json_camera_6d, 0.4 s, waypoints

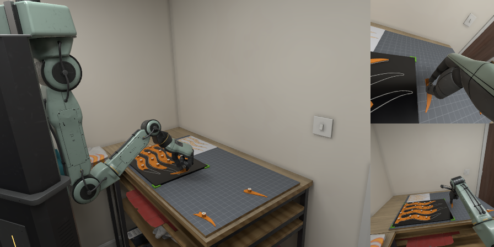R -4 202 1212, 8 89 45, 99 -10 1, 2, tips 20 40 149, 22 70 150, 8 53 81, -13 50 72. Base. Camera 628, -7 -95 -29
{"arm": {"position": [-0.004, 0.202, 1.212], "rotation": [-0.057, -0.450, 0.891, 0.995, -0.099, 0.014], "gripper": 0.002, "thumb": [0.020, 0.040, 0.149], "index": [0.022, 0.070, 0.150], "middle": [0.008, 0.053, 0.081], "ring": [-0.013, 0.050, 0.072]}, "base": [0.000, 0.000, 0.000]}

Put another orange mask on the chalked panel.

{"arm": {"position": [-0.014, 0.190, 1.254], "rotation": [-0.603, -0.366, 0.709, 0.798, -0.250, 0.549], "gripper": 0.000, "thumb": [0.020, 0.045, 0.148], "index": [0.022, 0.066, 0.149], "middle": [0.008, 0.052, 0.082], "ring": [-0.013, 0.050, 0.072]}, "base": [0.000, 0.000, 0.000]}
